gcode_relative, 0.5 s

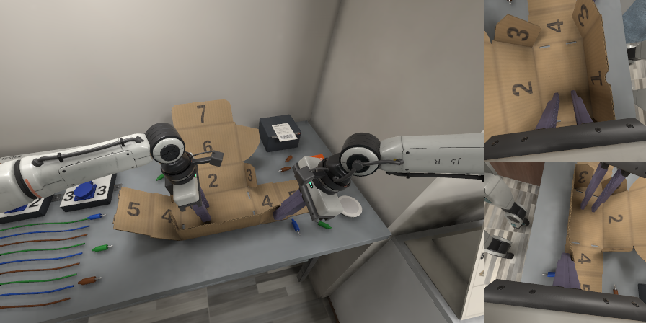R 444 -102 45, 8 43 -90, 97 17 17, 0. L 475 96 17, 4 -17 -99, -98 -21 0, 30. Base. Camera 148 -2 545, 70 -1 -72, -2 -100 0

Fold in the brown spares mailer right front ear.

T1 G91 G1 X13.4 Y60.5 Z0.2
